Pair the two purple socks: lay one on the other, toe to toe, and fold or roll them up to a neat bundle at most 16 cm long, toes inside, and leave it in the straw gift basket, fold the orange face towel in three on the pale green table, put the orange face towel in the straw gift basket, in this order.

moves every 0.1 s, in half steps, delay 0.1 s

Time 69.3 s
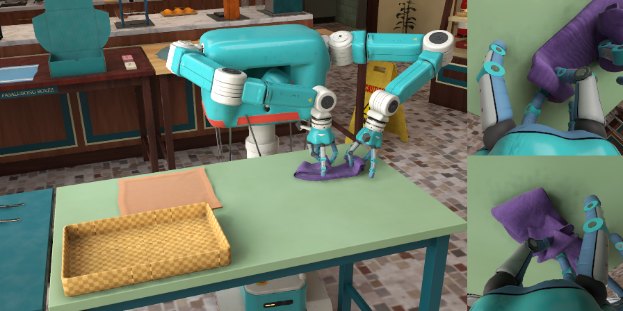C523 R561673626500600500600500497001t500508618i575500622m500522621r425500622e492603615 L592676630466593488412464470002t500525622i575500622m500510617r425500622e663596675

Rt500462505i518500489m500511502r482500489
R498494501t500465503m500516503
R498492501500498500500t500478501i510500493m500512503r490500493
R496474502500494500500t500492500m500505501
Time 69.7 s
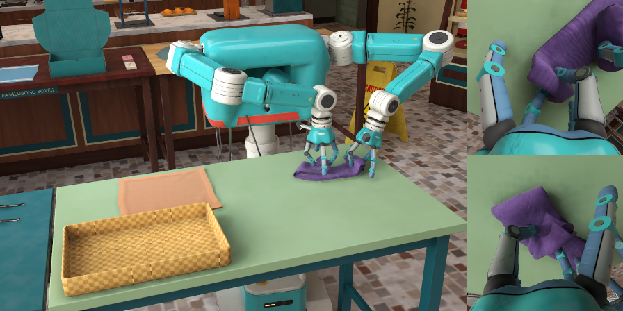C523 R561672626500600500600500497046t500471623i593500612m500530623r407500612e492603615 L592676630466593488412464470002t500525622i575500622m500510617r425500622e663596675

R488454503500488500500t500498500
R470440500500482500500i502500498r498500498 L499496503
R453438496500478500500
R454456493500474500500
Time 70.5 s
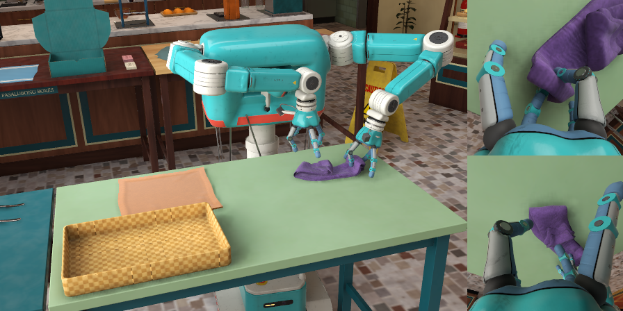C523 R545657624500600500595500531052t500467623i594500610m500533623r406500610e473594607 L592675630468594490410467471002t500525622i575500622m500510617r425500622e661595673

R419486481500468500500e420484485 L478450498508512471500
R420486483500466500500e423486491 L471446497509512468500
R418486484500466500500 L464448496507514469500
R420486483500468500500 L457458496506518472500e441470425
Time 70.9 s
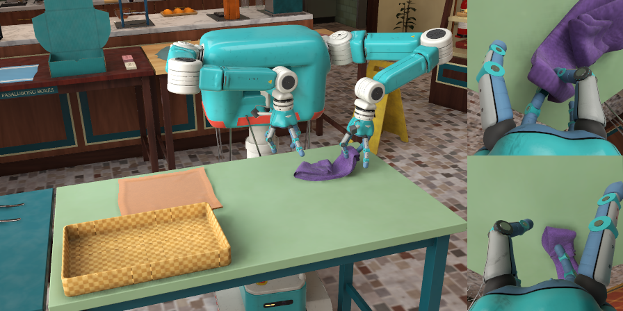C523 R527655620500600500584500554052t500467623i594500610m500533623r406500610e454591605 L587665629488599497403488478002t500525622i575500622m500509618r425500622e653590659

R421484483498468501500 L453464496505522474500
R419486481499468503500 L446470496502526478500
R419486481501468502500 L442478496499530483500
R420486483500466500500 L439486495500532485500
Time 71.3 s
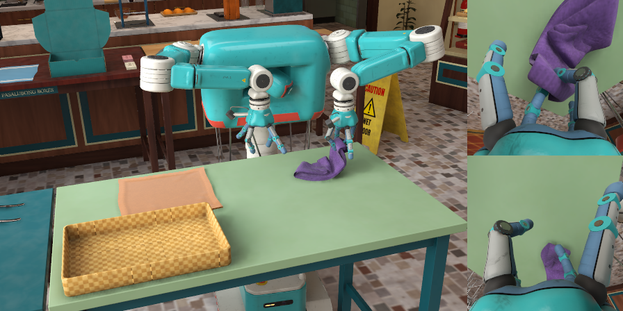C523 R509652616500600500568500573052t500467623i594500610m500533623r406500610e436589607 L576658628507600499400506496002t500525622i575500622m500509618r425500622e638585644

R420486483500466500500 L439494493500530485500
R420486483500468500500 L434508492499522481500
R422486484500468500500 L430522494497516477500
R438488486500474500500 L431536496496508476500
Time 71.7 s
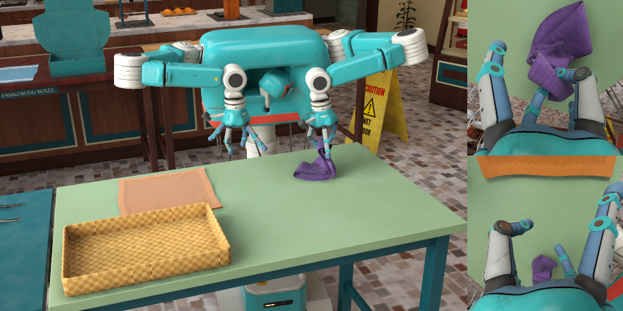C523 R491650612500600500548500588052t500467623i594500610m500533623r406500610e417587614 L563659626520598497403520515002t500525622i575500622m500509618r425500622e617586632

R459492491500484500500e466488523 L438546497495502476500
R480494498500492500500 L455542497495500483500
R494496500 L473528498497500488500
L487512501
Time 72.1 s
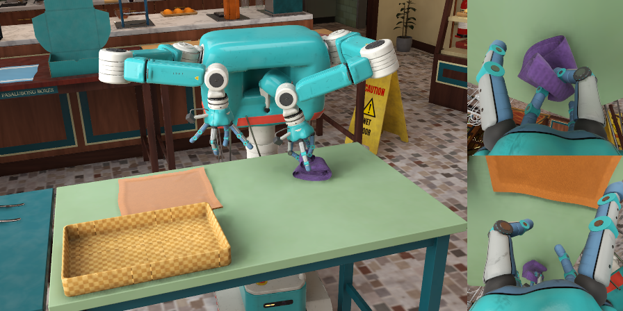C523 R483648610501600500538500593052t500467623i594500610m500533623r406500610e412586618 L551668625535593494408536516002t500525622i575500622m500509618r425500622e598592627

L496502502
L500498500500500500500m500523476
hold
hold
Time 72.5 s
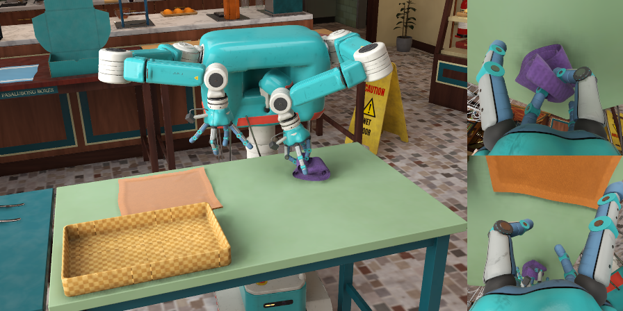C523 R483649610500600500538500593052t500467623i594500610m500533623r406500610e412586618 L550669625537593494409537516002t500525622i575500622m500509618r425500622e597593627

hold
hold
L499496503
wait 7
Rt500495500m500505500 Lt500477488m500522477
Rt500487500m500514500 Lt500485493i506500497m500507491r494500497
Rt500479500m500521500 Lt500499499i514500492m500479503r486500492
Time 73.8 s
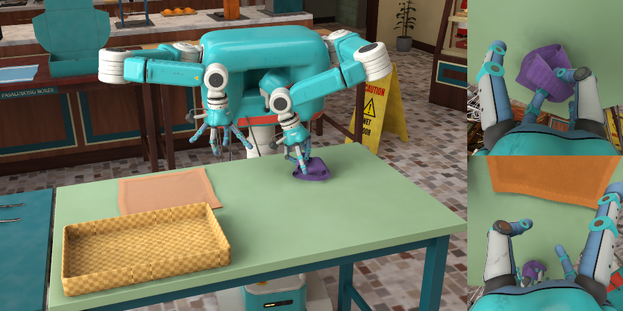C523 R483649610500600500538500593062t500462623i594500610m500537623r406500610e412586618 L550669625536593494408537516003t500524622i576500621m500508618r424500621e597593627

Rt500478500m500526500 Lt500509502i517500490m500463506r480500487
Rt500473500m500527500 Lt500512502i514500490m500458505r486500490
Rt500480500m500520499 Li509500493r491500493
Lm500485500
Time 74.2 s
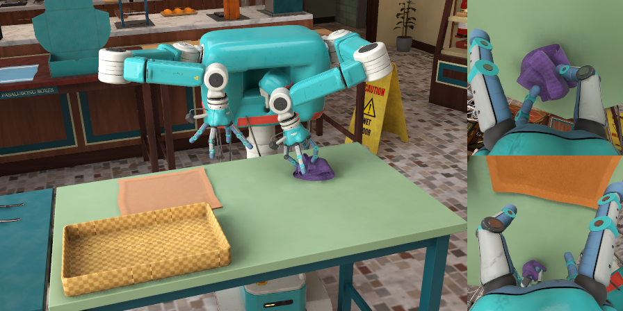C523 R483649610500600500538500593125t500430624i594500610m500569624r406500610e412586618 L550669625537593494409537516050t500533623i593500611m500470623r406500610e597593627

Rt500496499m500504499 Lt500501500m500496500
hold
Rt500501500
Rt500501500
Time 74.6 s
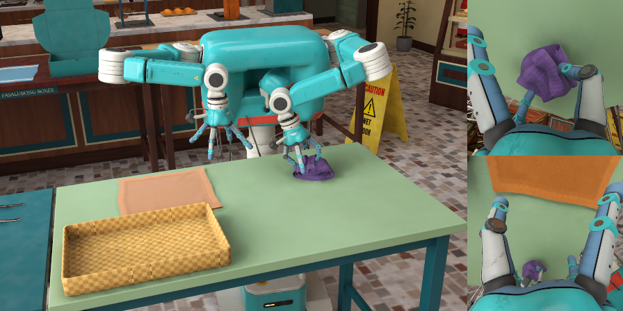C523 R483649610500600500538500593126t500427623i594500610m500572623r406500610e412586618 L550669625537593494409537516056t500535623i596500609m500466623r404500608e597593627

hold
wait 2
L498498501501500502500
L493496503501500508500
L484496504503500518500
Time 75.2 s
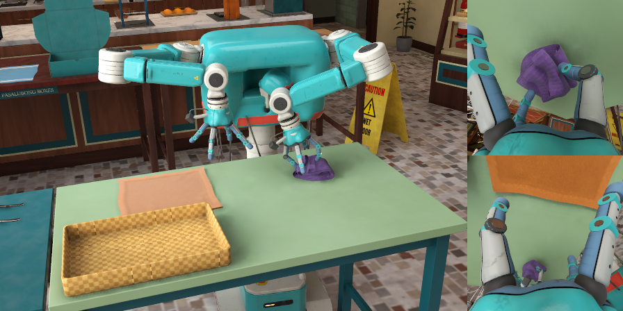C523 R483649610500600500538500593126t500428623i594500610m500572623r406500610e412586618 L550669625535593494408536516056t500535623i596500609m500466623r404500608e598593627

L473496507504500526500
L456496509505500533500
L432498513506500534500e500516500
L422492515507500532500
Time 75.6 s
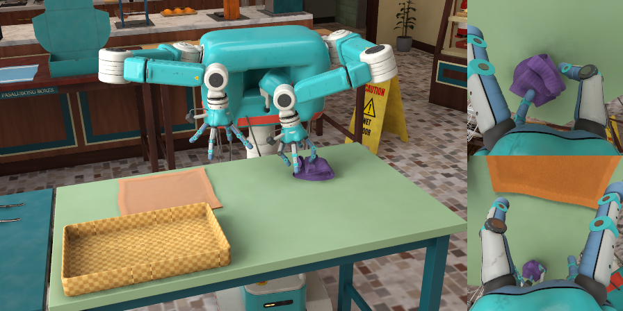C523 R483649610500600500538500593126t500428623i594500610m500572623r406500610e412585618 L541669626515599497403515517056t500535623i596500609m500466623r404500608e602596627

L438460512505500522500
L470432506503498512500
L510424498500496504500
L543436495499490503500
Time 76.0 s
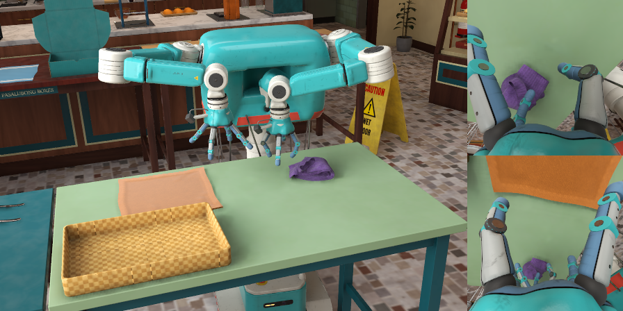C523 R483649610500600500538500593126t500428623i594500610m500572623r406500610e412585618 L531659628501600500401501517056t500535623i596500609m500466623r404500608e602591628

L566460492500480500500
R506498504500498500500 L578482490500470500500
R527498508500496500500 L590490487500466500500
R553498517499494503500 L600490485502466499500
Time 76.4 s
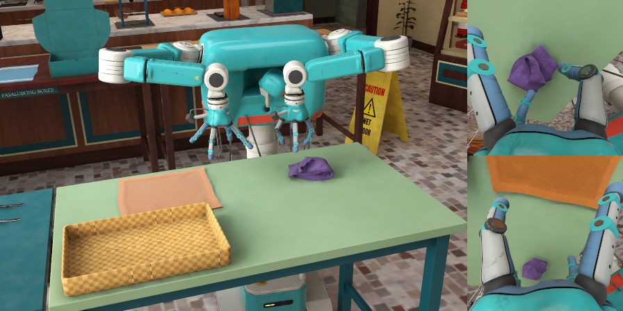C523 R484649610500600500537500593126t500428623i594500610m500572623r406500610e414586616 L546652626500600500400500499056t500535623i596500609m500466623r404500608e619587633

R580500526499492503500 L602490486502468499500
R597504531500490500500 L602490486499468498500
R602504534500488500500 L602490484499468498500
R604502533500488500500 L602490484500468500500e571486562
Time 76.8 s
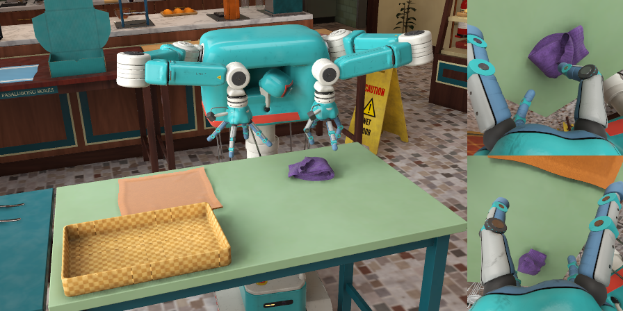C523 R503650616499600500531500595126t500428623i594500610m500572623r406500610e435588607 L568650622500600500403500474056t500535623i596500609m500466623r404500608e638586645

R604502533500488500500 L602490486500468500500
R604504533500488500500 L602490486499466498500
R604506531499488498500 L602490486499466498500
R603508525499488498500 L598490486500470500500
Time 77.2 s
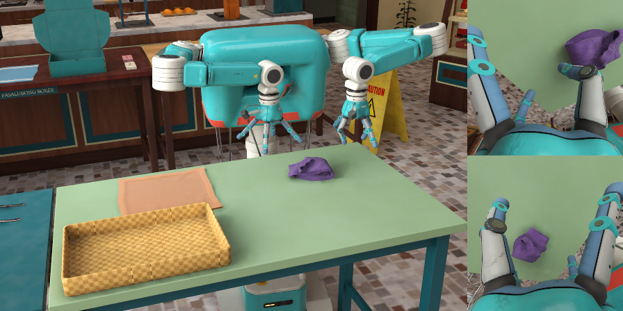C523 R526651622499600500522500598126t500428623i594500610m500572623r406500610e460590605 L591648619500600500413500450056t500535623i596500609m500466623r404500608e652584659

R603518514500492500500e605512518 L576492490500476500500
R597526504e593516522 L550494495499484498500
R574524496499500498500e567518520 L524494496499492498500
R549516493
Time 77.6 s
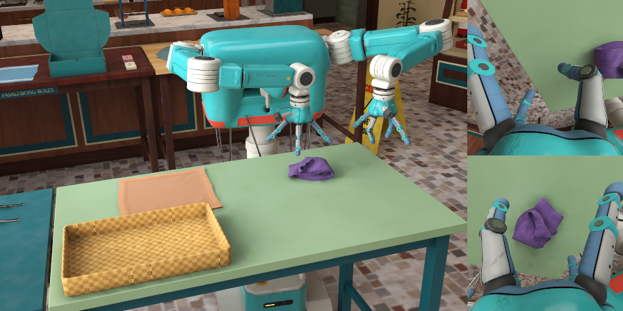C523 R548656624499600500517500599126t500428623i594500610m500572623r405500610e480594610 L606647616500600500422500437056t500535623i596500609m500466623r404500608e656583666

R523508497
hold
hold
hold
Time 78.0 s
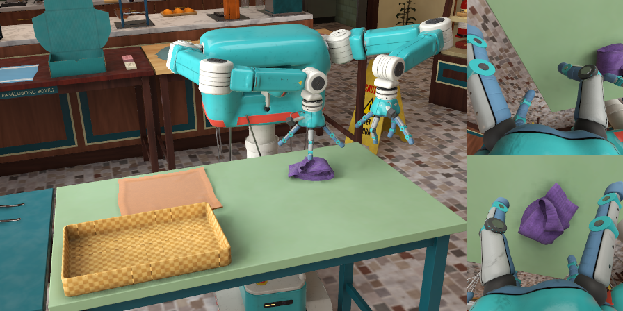C523 R553658623499600500517500599126t500428623i594500610m500572623r405500610e483595611 L606647616500600500423500437056t500535623i596500609m500466623r404500608e656583666

hold
R502514506
R505532511
R505544513
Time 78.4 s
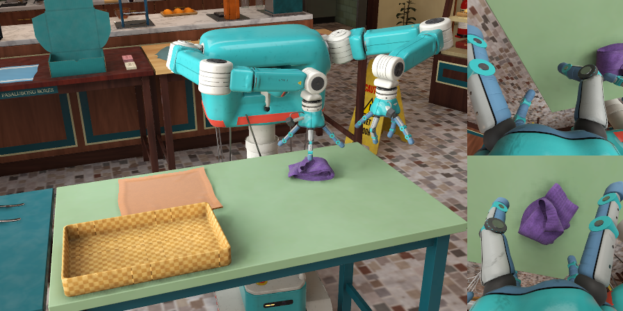C523 R553660624499600500517500599126t500428623i594500610m500572623r405500610e484597611 L606647616500600500422500437056t500535623i596500609m500466623r404500608e656583666

R504550509499500498500
R500554506
R499552503
R501538502
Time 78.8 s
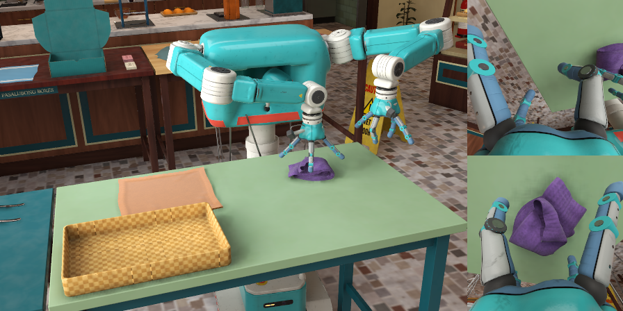C523 R553672625500600500517500599126t500428623i594500610m500572623r405500610e485604612 L606647616500600500422500437056t500535623i596500609m500466623r404500608e656583666

R501524502
R501510502
hold
hold
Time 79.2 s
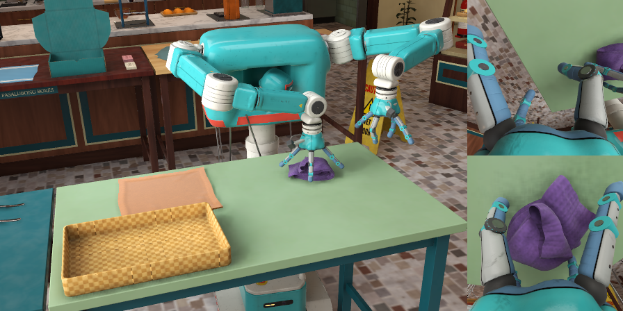C523 R554677625500600500517500599126t500428623i594500610m500572623r405500610e485606612 L606647616500600500422500437056t500535623i596500609m500466623r404500608e656583666

Rt500504500m500496500
Rt500512500m500488500
R498498501t500512500m500488500
Rt500510500m500489500
Rt500507500m500489500
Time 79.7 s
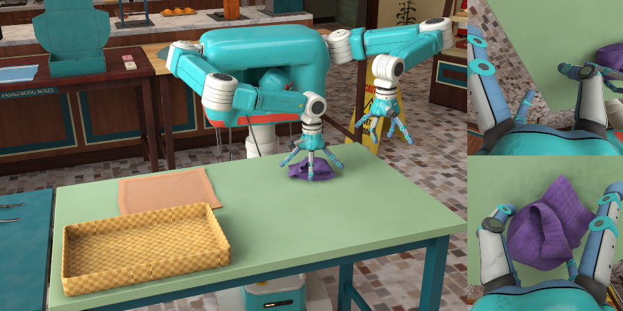C523 R553677625500600500517500599106t500441623i595500610m500560623r405500610e485606612 L606647616500600500422500437056t500535623i596500609m500466623r404500608e656583666

Rt500505500m500489500
Rt500505500m500489500
Rt500505500m500489500
Rt500507500m500489500
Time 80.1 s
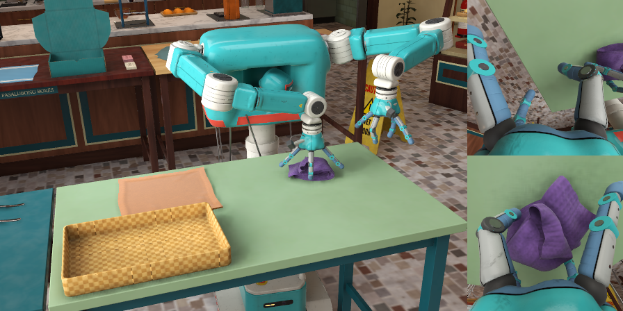C523 R553677625500600500517500599086t500448623i595500610m500547623r405500610e485606612 L606647616500600500422500437056t500535623i596500609m500466623r404500608e656583666

Rt500508500m500488500
Rt500508500m500488500
Rt500508500m500488500
Rt500510500m500487500
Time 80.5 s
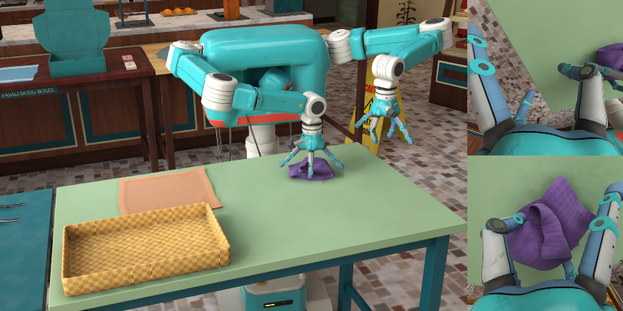C523 R553677625500600500517500599063t500457624i595500610m500533624r405500610e485606612 L606647616500600500422500437056t500535623i596500609m500466623r404500608e656583666

Rt500512500m500487500
Rt500513499m500486499
Rt500513499m500486499
Rt500513499m500493499
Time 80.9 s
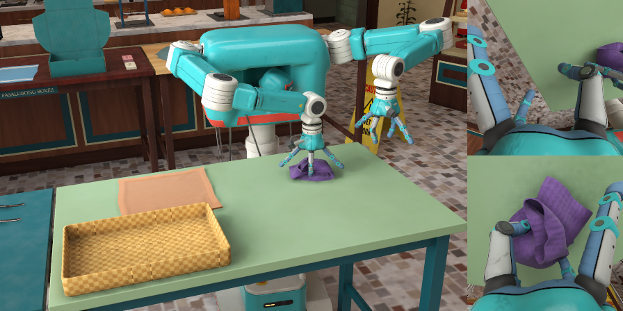C523 R553677625500600500517500599034t500472623i595500610m500519624r405500610e485606612 L606647616500600500422500437056t500535623i596500609m500466623r404500608e656583666

Rt500512500m500494499
Rt500511500
Rt500507497i500500499m500484493r500500499
Rt500516490i498500502m500470482r502500502
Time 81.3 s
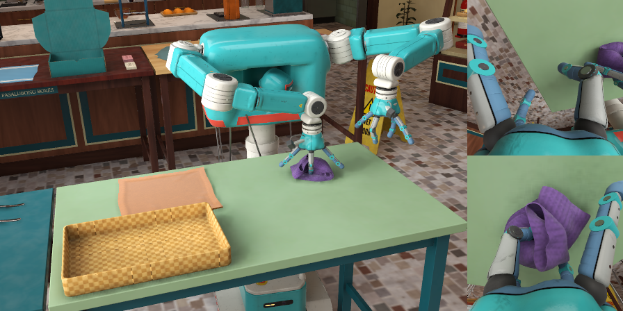C523 R553677625500600500517500599015t500485623i595500610m500513622r405500610e485606612 L606647616500600500422500437056t500535623i596500609m500466623r404500608e656583666

Rt500520486i495500504m500466474r505500504
Rt500517489i495500504m500474480r505500504
Rt500516490i495500504m500476482r505500504
Rt500515491i495500504m500477483r505500504
